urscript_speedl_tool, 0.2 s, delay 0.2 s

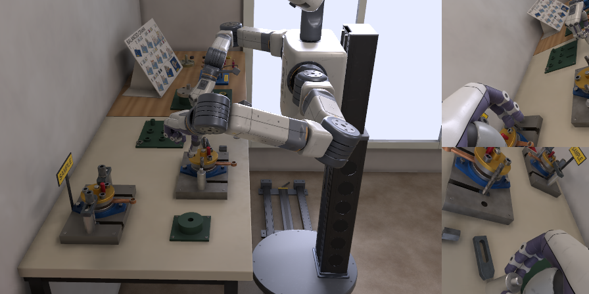R -68 750 1599, 0 100 2, -53 2 -85, 18, tips 16 29 124, 24 62 125, 7 62 126, -10 42 56, -22 41 51. L -94 562 1029, -16 95 26, 50 31 -81, 38, tips 15 -20 124, 24 -73 125, 6 -73 125, -10 -40 66, -22 -39 59. Camera 842, -1 48 88, 100 1 0

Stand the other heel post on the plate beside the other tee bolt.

speedl(in_tool([0.182, 0.151, -0.025, 0.01, -0.01, 1.16]), a=5) # right
rq_move(246) # right
set_thumb([0.000, 0.000, 0.000]) # right
set_index([0.000, 0.000, 0.000]) # right
set_middle([0.000, 0.000, 0.000]) # right
set_ring([0.000, 0.000, 0.000]) # right
set_little([0.000, 0.000, 0.000]) # right
speedl(in_tool([0.000, 0.000, 0.000, 0.00, 0.00, 0.00]), a=5) # left
rq_move(154) # left
set_thumb([0.000, 0.000, 0.000]) # left
set_index([0.000, 0.000, 0.000]) # left
set_middle([0.000, 0.000, 0.000]) # left
set_ring([0.000, 0.000, 0.000]) # left
set_little([0.000, 0.000, 0.000]) # left
